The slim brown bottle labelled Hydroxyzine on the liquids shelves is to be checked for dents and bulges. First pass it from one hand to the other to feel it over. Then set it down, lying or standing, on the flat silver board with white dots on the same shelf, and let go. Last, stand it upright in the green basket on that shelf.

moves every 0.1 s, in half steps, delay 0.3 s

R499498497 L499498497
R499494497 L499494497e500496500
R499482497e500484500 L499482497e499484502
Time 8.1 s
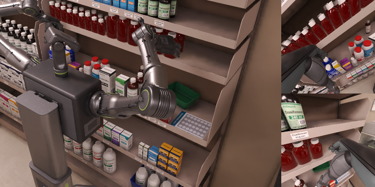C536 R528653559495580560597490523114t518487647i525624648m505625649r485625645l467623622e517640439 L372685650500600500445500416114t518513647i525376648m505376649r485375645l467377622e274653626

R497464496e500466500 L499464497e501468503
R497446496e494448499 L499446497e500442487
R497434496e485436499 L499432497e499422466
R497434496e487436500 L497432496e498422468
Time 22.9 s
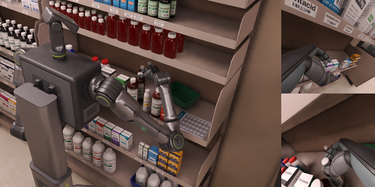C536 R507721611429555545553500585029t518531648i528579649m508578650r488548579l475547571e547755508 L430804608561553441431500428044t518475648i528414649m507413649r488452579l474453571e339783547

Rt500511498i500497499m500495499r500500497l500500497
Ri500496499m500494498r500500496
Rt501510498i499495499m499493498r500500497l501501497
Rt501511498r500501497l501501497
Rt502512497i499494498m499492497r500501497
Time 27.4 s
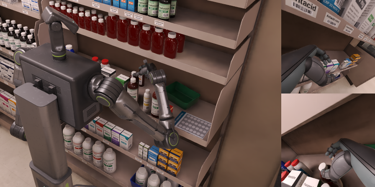C536 R503718614430552548555497583050t518520648i528589649m508588649r488548577l475547570e543759515 L430804608561553441431500428044t518475648i528414649m507413649r488452579l474453571e339783547

R539456516535520493500
R521470547538524492500
R503486564536524496500
R490496569530524498500
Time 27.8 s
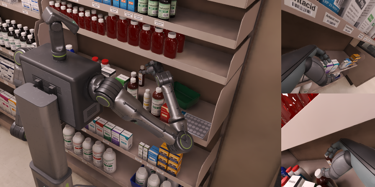C536 R513709608432546557559488580047t519523648i528589649m508588649r488548578l474547571e555744495 L430804608561553441431500428044t518475648i528414649m507413649r488452579l474453571e339783547

R482502565525524499500
R479506554519524498500
R476508546515522501500
R478508538511520501500
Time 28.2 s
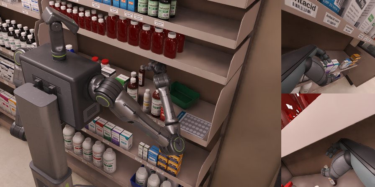C536 R516705618442536573567471568047t518523648i528589649m508588649r488548578l474547571e544757504 L430805608561553441431500428044t518475648i528414649m507413649r488452579l474453571e339783547

R477510536507518504500
R477512531505518503500
R478516529503518504500
R477518528500520504500
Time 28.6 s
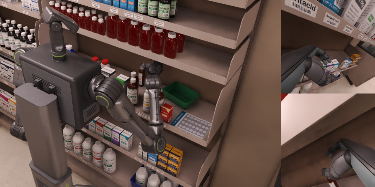C536 R513706627451528583575465556047t518523648i528589649m508588649r488548578l474547571e522774521 L430804608561553441431500428044t518475648i528414649m507413649r488452579l474453571e339783547

R479522528494518504500
R484526528487516504500
R490528524480512503500
R497524519480508503500
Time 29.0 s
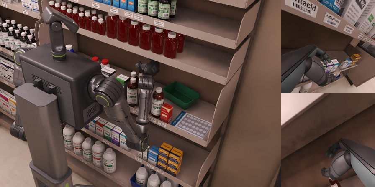C536 R510709632460525588581465547047t518523648i528589649m508588649r488548578l474547571e501781533 L430804608561553441431500428044t518475648i528414649m507413649r488452579l474453571e339783547

R501518512483506503500
R500510504
hold
R499500497498500499500
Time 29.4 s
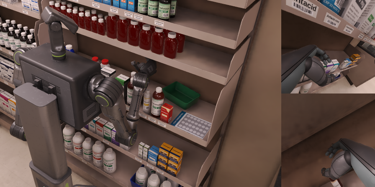C536 R509714637466532589585471543047t518523648i528589649m508588649r488548578l474547571e487782543 L430804608562553441431500428044t518475648i528414649m507413649r488452579l474453571e339783547

hold
R499498497
hold
hold
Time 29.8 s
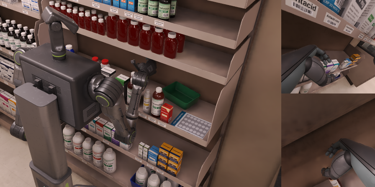C536 R509715638467536588586473543047t518523648i528589649m508588649r488548578l474547571e486781545 L430804608561553441431500428044t518475648i528414649m507413649r488452579l474453571e339783547

hold
R499498497
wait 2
R504516500492502498500
R510534503483502498500
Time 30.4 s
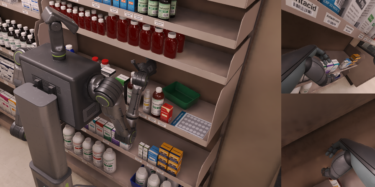C536 R509715638467536587586473543047t518523648i528589649m508588649r488548578l474547571e487781545 L430804608561553441431500428044t518475648i528414649m507413649r488452579l474453571e339783547

R510548512477502502500
R509552522475502510500
R502546532480500517500
R494542538486498522500
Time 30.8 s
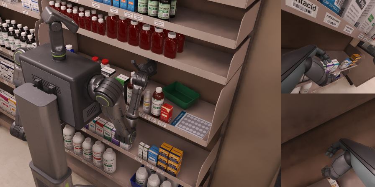C536 R510719638468541586586475544047t518523648i528589649m508588649r488548578l474547571e487781545 L430804608561553441431500428044t518475648i528414649m507413649r488452579l474453571e339783547

R490534533494496521500
R490528524500496518500
R494518512501496512500
R495512506503496508500
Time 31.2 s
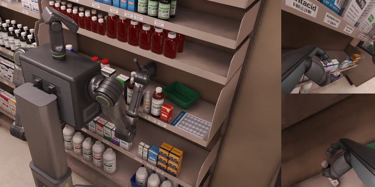C536 R510727643463546581588488546047t518523648i528589649m508588649r488548578l474547571e487780548 L430805608561553441431500428044t518475648i528414649m507413649r488452579l474453571e339783547

hold
hold
hold
Rt500502500i500498500m500499500
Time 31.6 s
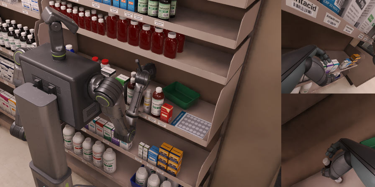C536 R509731646458543580587495549047t518523648i528589649m508588649r488548578l474547571e485780547 L430804608562553441431500428044t518475648i528414649m507413649r488452579l474453571e339783547

Rt500506500i500494500m500495500
hold
Rt500505500i500494500m500495500
Rt500505500i500494500m500495500
Rt500505500i500494500m500495500
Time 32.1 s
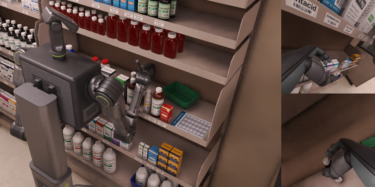C536 R509731646458543580587495549044t518525648i528587649m508587649r488548578l474547571e485780547 L430804608561553441431500428044t518475648i528414649m507413649r488452579l474453571e339783547

Rt500505500i500494500m500495500
Rt500505500i500494500m500495500
Rt500505500i500494500m500495500
Rt500505499i500499499m500495500
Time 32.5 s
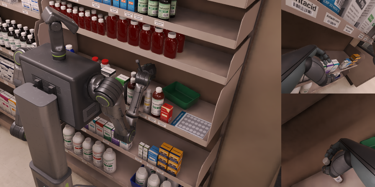C536 R509731646458543580587495549030t518532648i528579649m508580649r488548578l474547571e485780547 L430804608561553441431500428044t518475648i528414649m507413649r488452579l474453571e339783547

Rt500503499i500498499m500499500
Rt500510497i499494498m500497498r500500499l501500498
Rt501517495i499490498m499494497r500500496l501500497
Rt502521493i498488497m499491496
